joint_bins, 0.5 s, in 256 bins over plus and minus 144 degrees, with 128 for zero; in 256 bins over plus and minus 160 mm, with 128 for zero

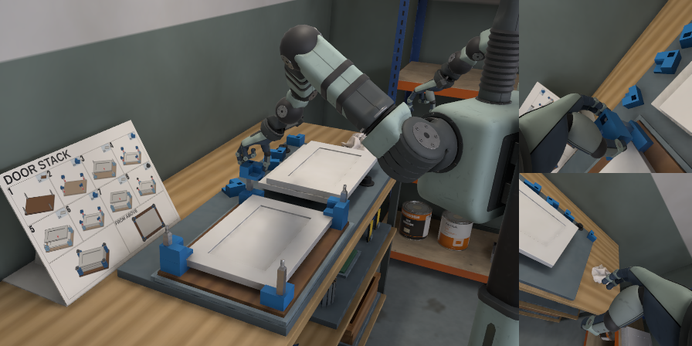R joints 161 41 -4 108 15 -11 -45, 515 -377 221, 1 0 -100, 99 11 1, 62, tips 12 2 105, 20 77 105, 5 77 105, -8 34 55. L joints 129 20 34 103 54 9 14, 562 233 147, 0 0 -100, -87 -50 0, 46, tips 13 -9 104, 20 -68 105, 6 -68 105, -8 -36 47. Torso joints 704. Base. Camera -533 990 716, 75 -53 -41, -57 -82 3

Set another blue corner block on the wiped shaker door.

128 128 128 128 128 128 128 196 128 128 128 128 128 128 128 128 128 128 128 128 125 127 127 127 126 131 129 100 128 128 128 128 128 128 128 128 128 128 128 128 128 128 128 128
